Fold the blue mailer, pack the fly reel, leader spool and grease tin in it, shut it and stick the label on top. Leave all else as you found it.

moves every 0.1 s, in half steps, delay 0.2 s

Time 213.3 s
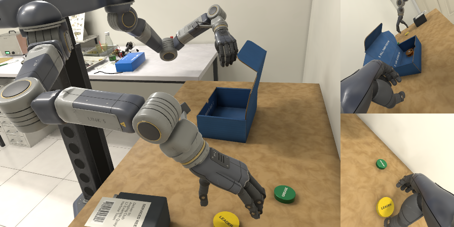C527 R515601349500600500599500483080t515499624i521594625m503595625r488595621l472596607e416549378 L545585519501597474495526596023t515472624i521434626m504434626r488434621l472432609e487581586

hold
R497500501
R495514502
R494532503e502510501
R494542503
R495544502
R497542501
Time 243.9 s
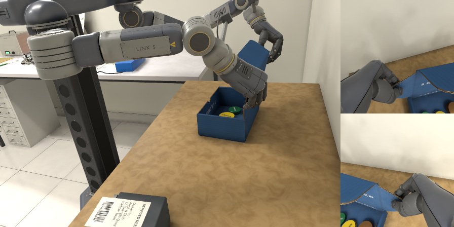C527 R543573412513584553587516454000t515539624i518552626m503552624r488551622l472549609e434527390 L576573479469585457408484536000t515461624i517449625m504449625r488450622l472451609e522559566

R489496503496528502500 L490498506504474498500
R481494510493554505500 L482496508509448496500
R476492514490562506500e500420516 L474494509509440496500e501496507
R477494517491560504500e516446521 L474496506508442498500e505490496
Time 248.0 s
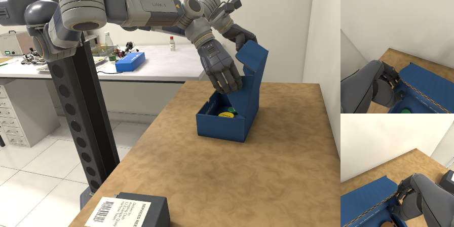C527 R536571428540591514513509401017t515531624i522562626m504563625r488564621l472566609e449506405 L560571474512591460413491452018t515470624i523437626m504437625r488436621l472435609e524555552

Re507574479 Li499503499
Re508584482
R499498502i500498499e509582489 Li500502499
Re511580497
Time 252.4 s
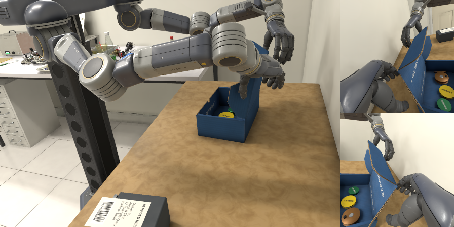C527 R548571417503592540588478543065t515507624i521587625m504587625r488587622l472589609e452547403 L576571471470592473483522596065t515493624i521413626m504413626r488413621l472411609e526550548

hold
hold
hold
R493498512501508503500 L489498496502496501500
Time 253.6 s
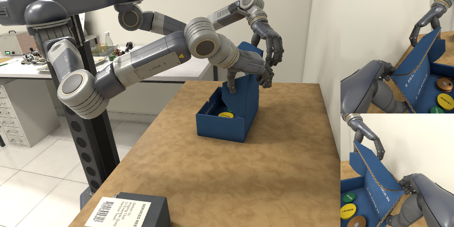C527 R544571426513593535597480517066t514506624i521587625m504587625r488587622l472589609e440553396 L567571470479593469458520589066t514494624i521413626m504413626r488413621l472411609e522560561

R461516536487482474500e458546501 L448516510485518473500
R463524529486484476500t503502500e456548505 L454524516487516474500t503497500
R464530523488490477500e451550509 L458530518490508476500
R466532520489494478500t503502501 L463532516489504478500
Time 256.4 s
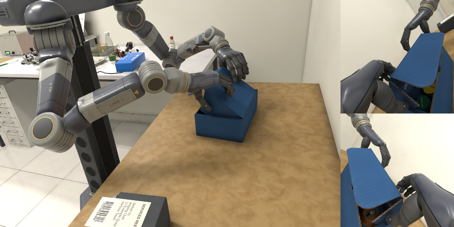C527 R525584438545588517581452532063t514506625i521584625m504584625r488579622l472581609e411580401 L545589477513586451483550585065t515493624i521413625m504413626r488413621l472411609e492592576

R489444549512544539500
R504476571513544537500t502502500
R518496590514542536500 Li500502500
R525508594511538534500t505506500 Li501502500
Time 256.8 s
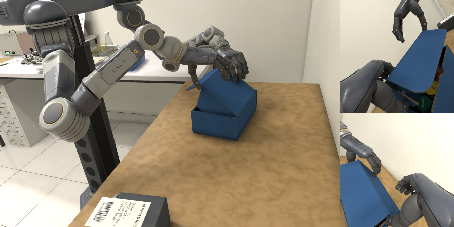C527 R522572442529594515595469509066t513504624i521586625m504586625r488587622l472588609e424569397 L545588477513586451483550585065t515493624i521413625m504413626r488413621l472411609e492592576

R519526575510526524500t514510502
R513542546509516512500t524513504e534504526 L487500486t505495501
R507538529t533516506 L499484481506502497500t506494501
R505522524t538518506 L515472474511508493500t508494501i500499500
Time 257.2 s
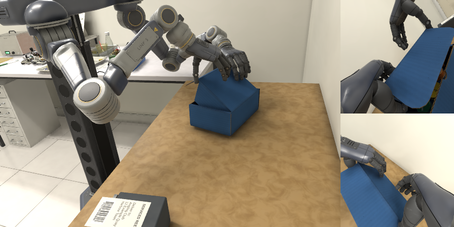C527 R525575457509598517598495481072t485499618i521586625m504586625r488587622l472589609e445562403 L548588480511585449484552584067t511496623i521415625m504413626r488413621l472411609e492592577

R506514522504504498500t541520505 L533482450519524483500t509493501
Rt540521503 L542498422525538475500t510493501
R507502516t536522501 L537510402526544474500t510493501i500499500
Rt533524499 L530512390526542474500t510493502
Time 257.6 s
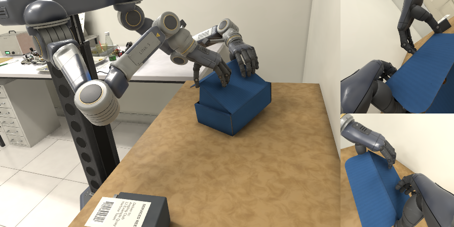C527 R524579458507598518598496479070t496501621i521586625m504586625r488587622l472589609e444563404 L556584475509588453502547588066t512495623i521414625m504413626r488413621l472411609e503584575

Rt530526496 L520516396527540472500t509493502
L513510416524540470500
Rt514524496i502495501 L507520435522536473500t508491501
Rt504522497i503492501 L499544458515524481500t507491501
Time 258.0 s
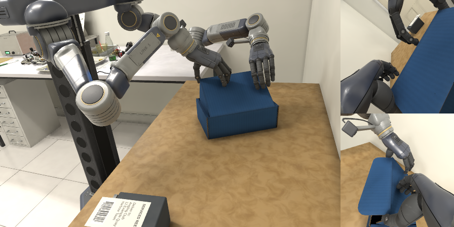C527 R525579459509598518597495478068t528505623i519591625m504586625r488587622l472589609e445564404 L565587456510593464540529587067t515495624i521414625m504413626r488413621l472411609e520565552

Rt498520498i503490501 L495548481t504491501
Rt497518499i504488501 L492536493506500494500
R498500495498502499500t491506501i502497500 L505490503500498500500t500495500i501508501
R496500495498502499500t485486503i501502500 Lt498497500i502510502
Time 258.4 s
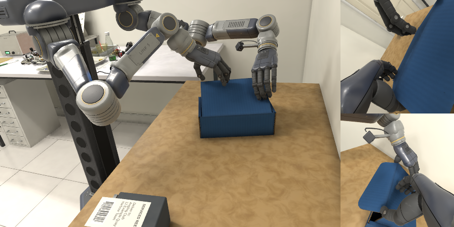C527 R525579461510598518597494478049t534521621i520585625m504586625r488587622l472589609e445564404 L566592450513594468557520580066t521490625i520406624m504412625r488413621l472411609e522556537

Rt486483503i500504500 L502492501t496501499i501510501
R497500501t491483501 Lt495505499
Rt492489500 Lt496506499i500505500
Rt493493500 Li500504500
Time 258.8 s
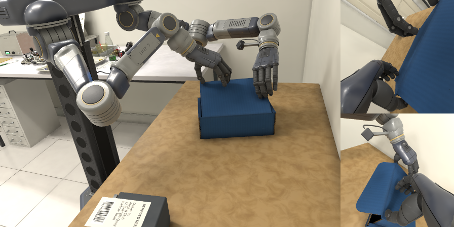C527 R525579459511598518597494477059t519512624i522586626m504586625r488587622l472589609e445564404 L567590450512594468556520580059t518487625i521414626m504413626r488413621l472411609e523555537

Rt497500500
R501500503t501503500 L497510501502500497500
R504498505502498501500 L492532498506500494500i500503500
R504498505502496504500 L486556497506500494500
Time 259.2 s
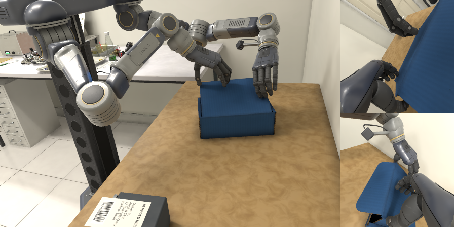C527 R525579460510598518597494477067t513504624i521586626m504586625r488587622l472589609e445564404 L567590450513594468556520580064t515492624i521414626m504413626r488413621l472411609e523556537

L480572503
R500500500 L480566507i501499500
L484564507i502497501
Lt506500501i506498502
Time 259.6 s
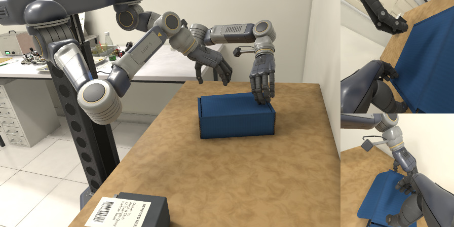C527 R526579461509598519598495479065t515506624i521586626m504586625r488587622l472589609e446563405 L565596450516593467556519581063t511493624i517417624m504413626r488413621l472411609e521560539

Lt508500501
Lt509499501i508499502
Lt510499501i509499503
Lt511499501i510499503
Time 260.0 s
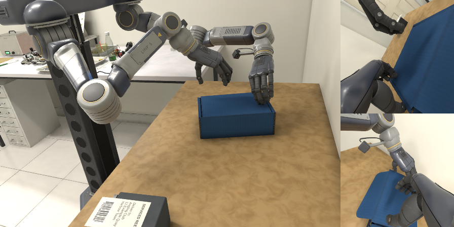C527 R526579461509598519598496479065t515506624i521586626m504586625r488587622l472589609e446564405 L565597451515592464556522580065t510494624i515415624m504412626r488413621l472411609e521562540

R501500494 Lt512499501
R502502492 L484558496t512499501i511498502
Lt509500501i509498501
Lt505495500i505501500m500501499
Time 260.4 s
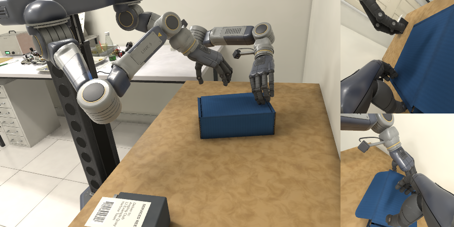C527 R526579461509598519598495479065t515506624i521586626m504586625r488587622l472589609e446564405 L565597451515592464556523580065t511493624i517415625m504412626r488413621l472411609e521562540

R500500496 Lt504491500i504503500m500503500
Lt504487499i504505500
R476500489498500499500 L487548495515502497500t505490500m500503500
R429502478490498497500 L493530496510502499500t506494500i505503501
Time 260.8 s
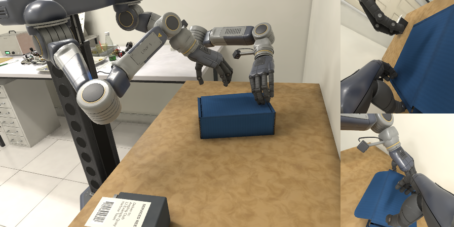C527 R526579460509598519598495479065t515506624i521586626m504586625r488587622l472589609e446564405 L565597451515592464556522580063t510492624i516414624m504414625r488413621l472411609e521562540

R393506469486496497500e426518465 L495512497505500498500t506497501m501501500e503496502
R384508469484494496500e414518465 L499496497501500498500t505498501i505503502m501500500
R392512471482492495500e414518474 L504490500494500499500t504500500i504502501
R409520474480492495500e417518481 L510496503483500502500t502500500m500499500
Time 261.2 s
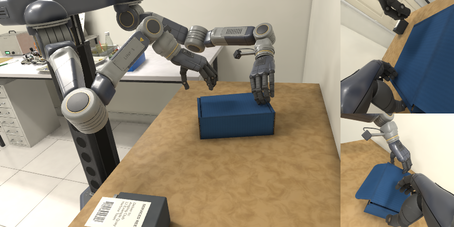C527 R510580455511599512598491481065t515506624i521587626m504586625r488587622l472589609e436567400 L565597451513592463556524580061t512490624i518413625m504415625r488413621l472411609e521562540

R431528475481494496500e423514491 L515504506472498505500t501501500
R457534478483494497500 L516512504468498507500t500503500i500499500m500499500
R481550480488496498500 L512512502474500506500m500499500
R499578481 L504506500486500504500
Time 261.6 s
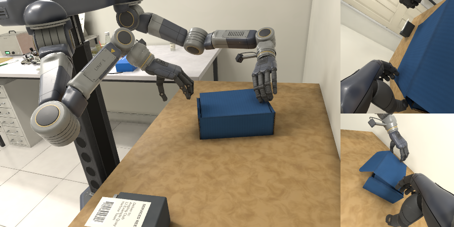C527 R494584449514599500598486486065t515506624i521587626m504586625r488587622l472589609e418571396 L567596451511587452555535576061t515490624i521414625m504415625r488413621l472411609e520564541

R511590485e448530519 Li500501500
R521584491
R523562497
R512532500
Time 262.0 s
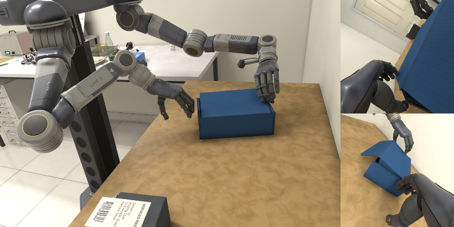C527 R494601445515599495598484489065t515506624i521587626m504586625r488587622l472589609e405577399 L569598450509581442553546571064t515492624i521413625m504414625r488413621l472411609e519566540

Li500501500
hold
Rm499502500
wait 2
R500498504m500502501 Li500501501
R501498507
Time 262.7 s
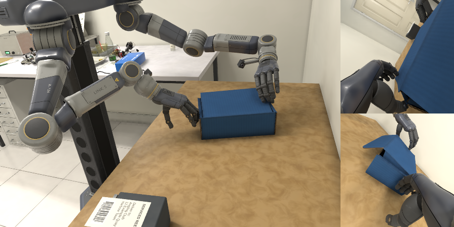C527 R496608444515599495598484489065t515506624i521587626m504586625r488587622l472589609e403579401 L569598450509581442553545571064t515492624i521413625m504414625r488413621l472411609e519566540

hold
hold
hold
R505498496500498500500m500501499 L496500502i501501499
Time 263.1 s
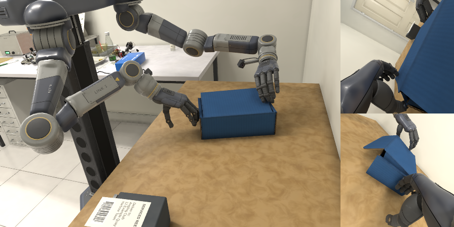C527 R497607445516599495598484489065t515506624i521587626m504587626r488587622l472589609e404580401 L569597450509581442553546571064t515492624i520414626m504414625r488413621l472411609e519566540

R510498490500494500500 L493500505501496498500
R510500483499490502500m501502499 L490502513501490498500
R506500478499486502500 L489500519500486500500
R504500472500484500500 L487500523500484500500
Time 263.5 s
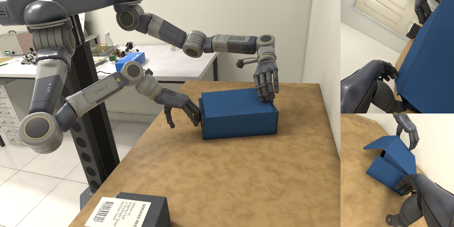C527 R498607444516599495598484491064t515506624i521587626m504585625r488587622l472589609e404579400 L569598451510581442552545572064t515492624i521414625m504414625r488413621l472411609e518567541

R504500468500482500500 L486500524500482500500t502500500
R506500464500480500500e484452472 L484500528500480500500
R509500464500478500500e489446471 L482500529500478500500t503500500i501501501
R511500465500478500500m499503500e494446474 L480500528500476500500
